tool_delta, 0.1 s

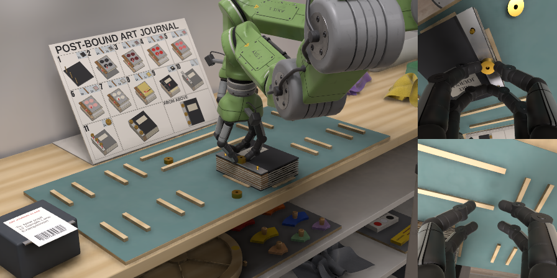R 60 541 1485, 0 100 0, 53 0 85, 32, tips 19 -24 147, 18 24 146, -18 24 146, -18 -24 147. L 54 561 1277, -4 99 12, -95 0 -30, 14, tips 20 15 145, 18 -15 144, -18 -5 142, -18 5 142. Base. Camera 626, -1 38 92, 100 2 0

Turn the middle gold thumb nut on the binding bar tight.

R500500500500500500499t500500500i500500500m500500500r500500500 L501500501500500501486t499477488i501531484m500521488r500479488 B500500500
